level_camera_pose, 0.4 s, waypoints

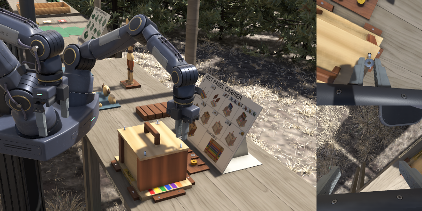R -281 488 960, 0 100 0, 27 0 96, 110. L 97 643 1184, 0 100 1, 72 0 -70, 17. Base. Camera 1629, 1 41 91, 100 -2 0
R430622490500600500527500596110 L524661546500600501572500430017 B500500500

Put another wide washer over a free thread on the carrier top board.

L524663546500600501572500430000
